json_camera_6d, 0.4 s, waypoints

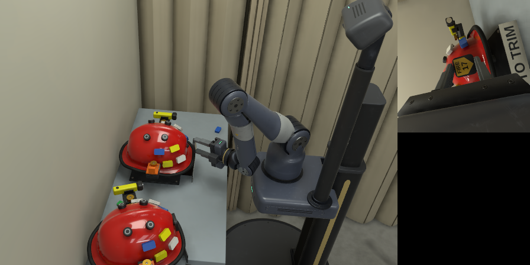R -3 52 1551, -83 -28 49, 8 80 60, 47. Base. Camera 1125, 5 -79 -61
{"arm": {"position": [-0.003, 0.052, 1.551], "rotation": [0.558, -0.535, 0.634, 0.080, 0.795, 0.601], "gripper": 0.047}, "base": [0.000, 0.000, 0.000]}

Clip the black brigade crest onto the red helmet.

{"arm": {"position": [-0.019, 0.054, 1.551], "rotation": [0.553, -0.533, 0.641, 0.071, 0.796, 0.601], "gripper": 0.037}, "base": [0.000, 0.000, 0.001]}
